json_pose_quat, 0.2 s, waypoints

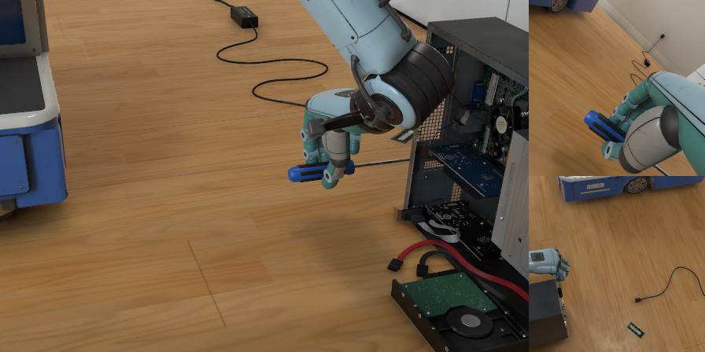R 441 620 92, -26 5 -96, -97 -6 26, 18, tips 18 38 148, 25 74 149, 5 73 149, -16 72 145, -33 70 130. Camera 1283 236 573, -83 29 -47, 32 95 3
{"arm": {"position": [0.441, 0.620, 0.092], "rotation": [0.070, 0.718, -0.683, -0.114], "gripper": 0.018, "thumb": [0.018, 0.038, 0.148], "index": [0.025, 0.074, 0.149], "middle": [0.005, 0.073, 0.149], "ring": [-0.016, 0.072, 0.145], "little": [-0.033, 0.070, 0.130]}}

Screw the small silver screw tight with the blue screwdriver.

{"arm": {"position": [0.443, 0.622, 0.093], "rotation": [0.065, 0.718, -0.684, -0.109], "gripper": 0.003, "thumb": [0.016, 0.057, 0.142], "index": [0.024, 0.063, 0.145], "middle": [0.005, 0.065, 0.145], "ring": [-0.016, 0.070, 0.144]}}
